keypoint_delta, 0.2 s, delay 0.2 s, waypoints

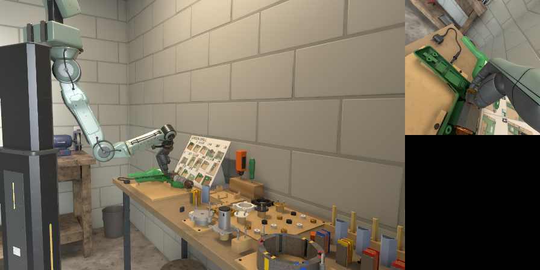R -217 356 1604, 18 98 5, -49 5 87, 3, tips 20 41 148, 21 72 149, 8 54 76, -14 52 67. Base. Camera 431, 0 9 100, 100 -1 0

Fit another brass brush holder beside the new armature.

R495508506507498492512500485t501509497i502492497m500500500r500500500 B500500499
